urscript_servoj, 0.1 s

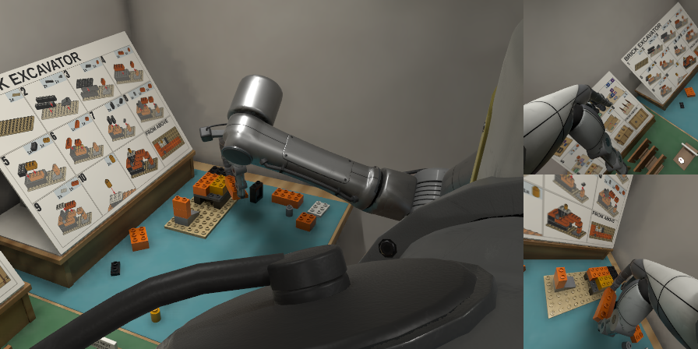R joints 25 27 -21 103 3 -96 59, 656 -321 90, -1 0 -100, 84 -55 -1, 38, tips 12 12 134, 16 85 135, 7 48 68, -12 47 60. L joints 58 49 -32 129 53 -110 67, 607 185 370, 0 0 -100, -100 0 0, 104, tips 9 10 133, 25 -112 135, 6 -113 135, -11 -113 131. Torso joints 732. Base. Camera 87 282 581, 55 -67 -50, -77 -63 0
servoj([0.4335, 0.4646, -0.3700, 1.7939, 0.0482, -1.6735, 1.0274]) # right
rq_move(161) # right
set_thumb([0.012, 0.012, 0.134]) # right
set_index([0.016, 0.085, 0.135]) # right
set_middle([0.007, 0.048, 0.068]) # right
set_ring([-0.012, 0.047, 0.060]) # right
servoj([1.0195, 0.8508, -0.5668, 2.2428, 0.9262, -1.9196, 1.1769]) # left
rq_move(0) # left
set_thumb([0.009, 0.010, 0.133]) # left
set_index([0.025, -0.112, 0.135]) # left
set_middle([0.006, -0.113, 0.135]) # left
set_ring([-0.011, -0.113, 0.131]) # left
set_torso([0.732])
set_base([0.000, 0.000, 0.0000])

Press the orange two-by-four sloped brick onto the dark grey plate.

servoj([0.4515, 0.5282, -0.3592, 1.7667, 0.1658, -1.5615, 0.9122]) # right
rq_move(199) # right
set_thumb([0.014, 0.051, 0.125]) # right
set_index([0.021, 0.047, 0.124]) # right
set_ring([-0.011, 0.047, 0.060]) # right
set_base([0.000, 0.000, -0.0001])
